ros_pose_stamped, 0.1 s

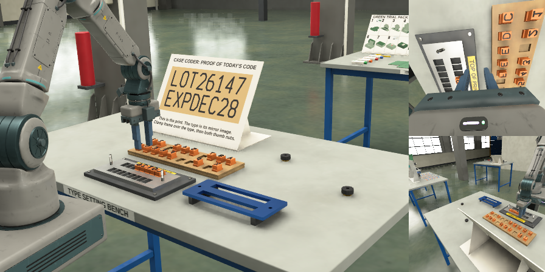R 539 39 76, 0 -1 -100, 98 -20 0, 33. Base. Camera -609 -857 535, 82 49 -29, 50 -86 -5
pose: {position: {x: 0.5392, y: 0.0391, z: 0.0762}, orientation: {x: 0.775, y: 0.632, z: -0.002, w: 0.004}}
gripper: {position: 0.0327}
base: {forward: 0.0000, left: 0.0000, turn_left: 0.000}

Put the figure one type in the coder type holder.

pose: {position: {x: 0.5896, y: 0.0660, z: 0.0758}, orientation: {x: 0.775, y: 0.632, z: -0.001, w: 0.004}}
